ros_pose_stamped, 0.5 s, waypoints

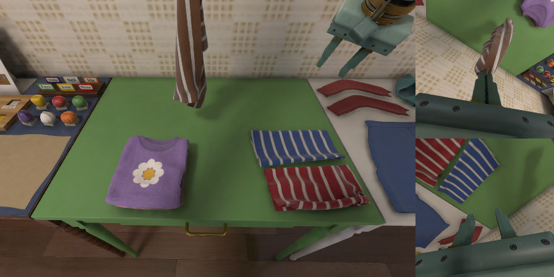R 570 -280 1082, 30 3 -95, 47 86 18, 40. L 627 26 1295, 42 -2 -91, -29 94 -15, 2. Base. Head 0 50. Camera 169 0 1306, 64 0 -77, 0 -100 0
right_pose: {position: {x: 0.5697, y: -0.2796, z: 1.0822}, orientation: {x: 0.255, y: 0.954, z: 0.056, w: 0.145}}
right_gripper: {position: 0.0401}
left_pose: {position: {x: 0.6270, y: 0.0264, z: 1.2949}, orientation: {x: -0.163, y: 0.963, z: -0.045, w: 0.210}}
left_gripper: {position: 0.0022}
base: {forward: 0.0000, left: 0.0000, turn_left: 0.000}
head: {pan: 0.001, tilt: 0.873}

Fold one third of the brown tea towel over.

right_pose: {position: {x: 0.5697, y: -0.2795, z: 1.0822}, orientation: {x: 0.255, y: 0.954, z: 0.056, w: 0.145}}
left_pose: {position: {x: 0.6272, y: 0.0264, z: 1.2951}, orientation: {x: -0.163, y: 0.963, z: -0.045, w: 0.210}}
left_gripper: {position: 0.0000}
